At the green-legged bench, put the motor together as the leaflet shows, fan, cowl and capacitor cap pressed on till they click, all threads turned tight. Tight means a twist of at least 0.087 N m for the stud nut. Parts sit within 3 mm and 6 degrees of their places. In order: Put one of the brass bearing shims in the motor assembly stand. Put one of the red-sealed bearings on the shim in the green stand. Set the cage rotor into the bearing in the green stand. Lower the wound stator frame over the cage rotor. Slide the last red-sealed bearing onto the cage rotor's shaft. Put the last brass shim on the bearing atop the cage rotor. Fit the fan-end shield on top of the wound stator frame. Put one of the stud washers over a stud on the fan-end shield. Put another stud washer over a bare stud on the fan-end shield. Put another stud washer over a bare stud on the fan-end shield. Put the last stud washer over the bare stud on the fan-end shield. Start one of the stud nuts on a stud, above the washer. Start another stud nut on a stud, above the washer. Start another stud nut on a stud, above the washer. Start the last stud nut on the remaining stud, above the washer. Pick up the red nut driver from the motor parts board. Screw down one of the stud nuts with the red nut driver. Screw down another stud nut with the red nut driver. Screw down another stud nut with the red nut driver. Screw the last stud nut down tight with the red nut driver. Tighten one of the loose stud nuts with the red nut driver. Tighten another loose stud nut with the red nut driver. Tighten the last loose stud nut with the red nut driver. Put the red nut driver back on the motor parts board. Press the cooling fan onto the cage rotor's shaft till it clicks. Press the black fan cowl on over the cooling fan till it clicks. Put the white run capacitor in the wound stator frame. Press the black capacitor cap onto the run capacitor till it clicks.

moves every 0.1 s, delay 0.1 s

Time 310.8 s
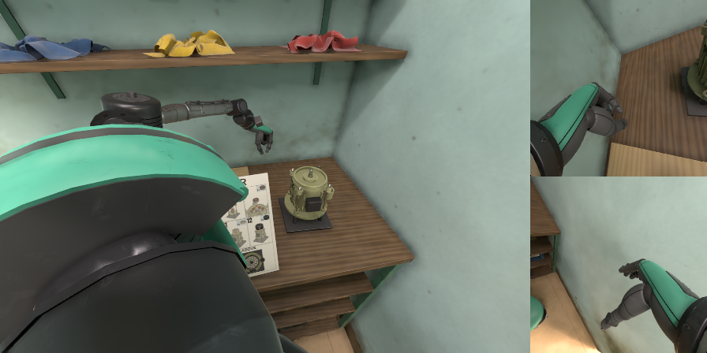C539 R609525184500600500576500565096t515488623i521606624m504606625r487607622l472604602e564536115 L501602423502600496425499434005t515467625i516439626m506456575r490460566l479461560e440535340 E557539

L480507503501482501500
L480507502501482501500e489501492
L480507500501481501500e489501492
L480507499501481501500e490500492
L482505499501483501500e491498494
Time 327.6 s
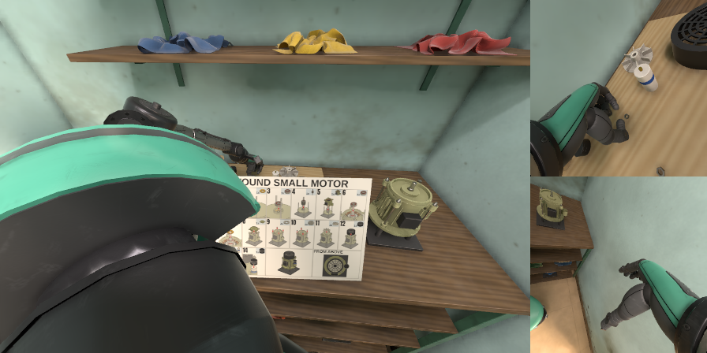C539 R609524184500600500576500565096t515488623i521606624m504606625r487607622l472604602e564536115 L492635422501600501443502418010t517472606i518437608m506456574r490460566l479461559e443540341 E557539

Lt500504499i501504498m500500499r500500499l500500499
Lt500502500i500501500m500500501r500500501l500501500
Lt500498500
Lt501497500i500501500m501500500r500500499l500500499
Lt500499500i500501500m500500501r499500500l500499500
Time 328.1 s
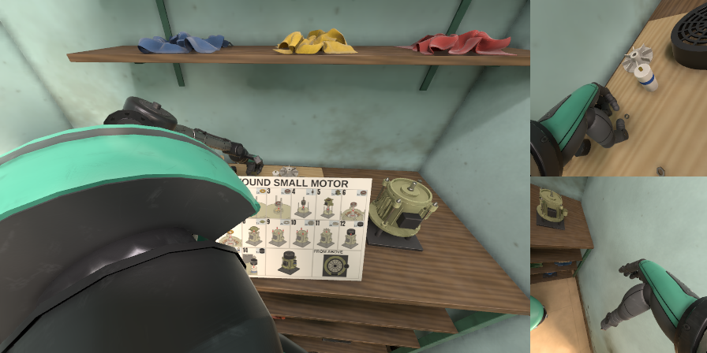C539 R609524184500600500576500565096t515488623i521606624m504606625r487607622l472604602e564536115 L492635422502600501443502418009t517471606i518439608m506457574r490460566l479461559e443540341 E557539

Lt500500499r499500500
L500505499t500497499i500503499m500500499r500500499l500500499
L500511499500501501500t500499500i500500499m500499500r501500500l500500501
L501515499t500498500i500502499m500500499r501500499l500500499
L501515500t500499501i500498501m500500501r500500501l500500501
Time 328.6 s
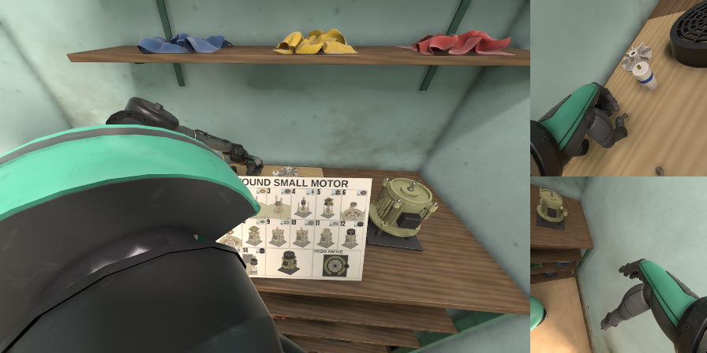C539 R609524184500600500576500565096t515488623i521606624m504606625r487607622l472604602e564536116 L492637421501600501443502418004t518468606i518441607m506457573r490460565l478461559e444540342 E557539

L500512500i500499501
L500508500
L500504500
L500503500
hold
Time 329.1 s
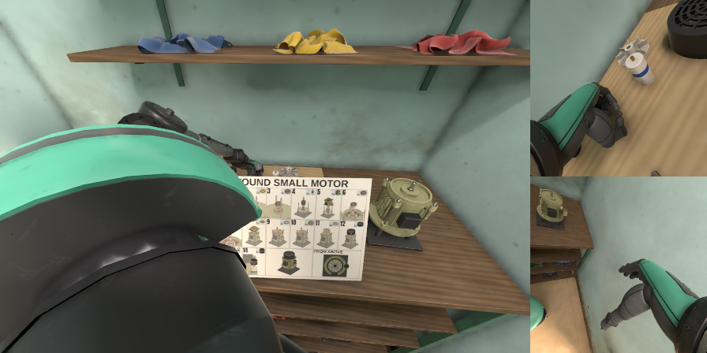C539 R609524184500600500576500565096t515488623i521606624m504606625r487607622l472604602e564536116 L492642421501600502442502418004t517467606i518440608m506457574r490460566l478461560e447543343 E557539

Li499499500
hold
Li499499501
Lt500498500i500501501
L499501500t500495500i500504501
L499500500
Li500505500
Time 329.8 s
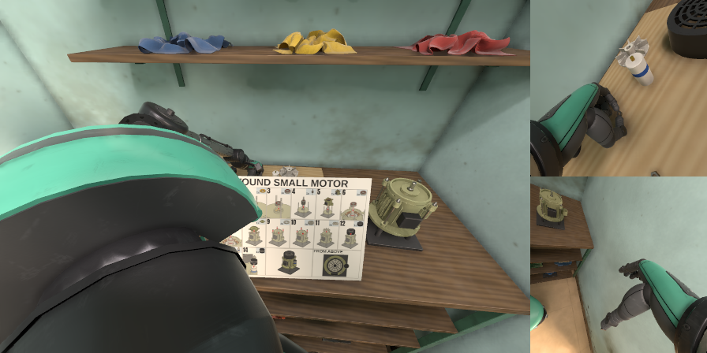C539 R609524184500600500576500565096t515488623i521606624m504606625r487607622l472604602e564536116 L492642422501600502442502418003t517466606i518440607m506457574r490460566l478461560e447543343 E557539

L499500499t500503500i500501500
Lt501500499i501503498m500500499r500500499l501500499
Lt501499498m500500497r500500497l501500497
Lt501497498i501504498
Lt500497499m500500497r500500497
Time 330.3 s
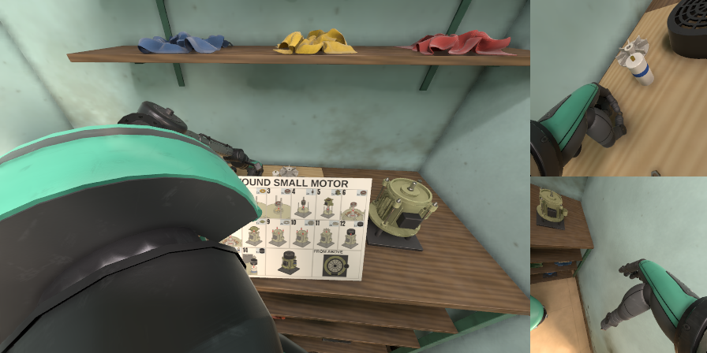C539 R609524184500600500576500565096t515488623i521606624m504606625r487607622l472604602e564536116 L492642421501600501442502418000t518464606i519443607m506457573r490460565l479461559e447542343 E557539

Lm500500497r500500497l500500498
L500494500t500497499m500500497l500500498
L501487500m500500497r500500497l500500498
L506478499500500499500t500496498i500504498m500500497r500499497l501499498
L512471497
